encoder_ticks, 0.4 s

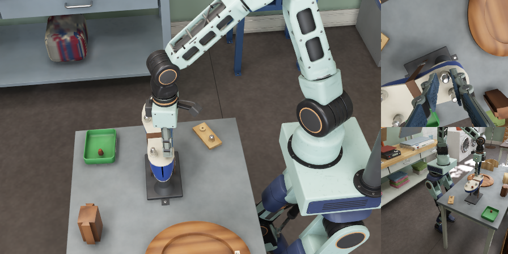R joints 57 22 59 117 -24 53 24, 432 -45 221, 1 0 -100, 15 99 0, 25. Torso joints 381. Base. Camera 447 863 1267, -6 -68 -73, -99 10 -2
2693,2298,2722,3380,1777,2655,2318,25,381,0,0,2048

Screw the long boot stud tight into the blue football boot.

2787,2391,2870,3380,1656,2707,1837,26,381,0,0,2048
